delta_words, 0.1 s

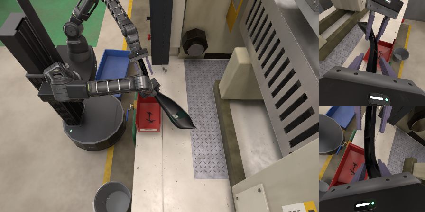R -22 919 671, 19 86 47, 76 -43 48, 42. L -71 896 778, 36 69 -63, -93 25 -26, 58. Camera 1937, 1 85 53, 100 -1 0

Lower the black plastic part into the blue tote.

R up 1 tipaway 0 close 9 L near 1 close 40
